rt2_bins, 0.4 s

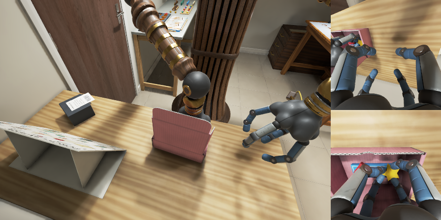R 778 -57 834, 1 6 -100, 76 64 4, 29, tips 0 -14 178, 32 0 178, -1 35 178, -18 0 178. L 809 159 955, 7 -36 -93, -57 75 -33, 82, tips 0 51 179, 51 0 178, 0 -51 178, -51 0 179. Base. Camera 1153 -66 1396, -66 -18 -73, -26 96 0

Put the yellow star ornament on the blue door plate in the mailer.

0 128 128 128 128 128 128 208 129 122 131 137 126 131 126 138 131 121 129 131 128 128 128 128 128 128 147 128 128 128 128 128 128 128 128 128 128 128 128 128 128 128
